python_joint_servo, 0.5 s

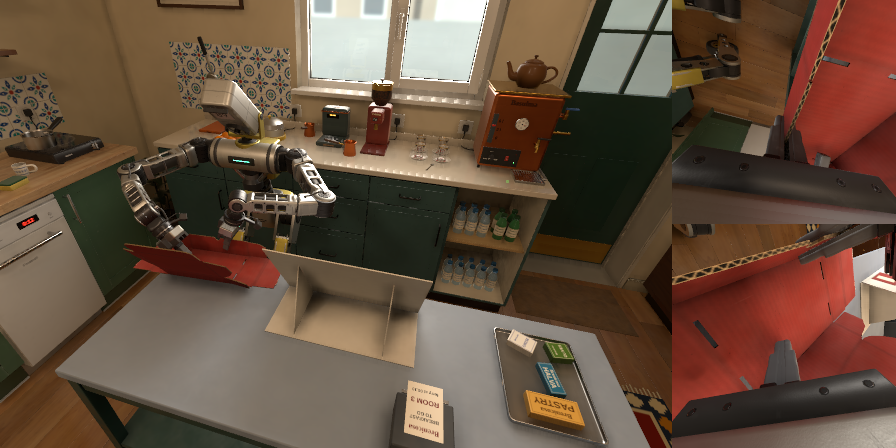R joints 84 32 -92 84 -66 52 -132, 514 -10 60, 5 66 -75, 10 74 66, 0. L joints 78 40 -77 109 -90 79 -19, 416 70 69, 1 -35 -94, 100 5 0, 3. Torso joints 340. Base. Camera 1271 667 800, -82 -18 -54, -23 97 3
right.servo_j([1.465, 0.556, -1.600, 1.459, -1.157, 0.902, -2.310])
right.gripper.move(0.000)
left.servo_j([1.367, 0.699, -1.351, 1.908, -1.571, 1.371, -0.336])
left.gripper.move(0.003)
torso.move(0.340)
base.move(0.000, 0.000, 0.000)

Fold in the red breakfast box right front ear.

right.servo_j([1.552, 1.022, -1.588, 2.016, -1.239, 0.764, -1.989])
left.servo_j([1.362, 0.692, -1.357, 1.935, -1.572, 1.374, -0.360])
left.gripper.move(0.000)
torso.move(0.341)
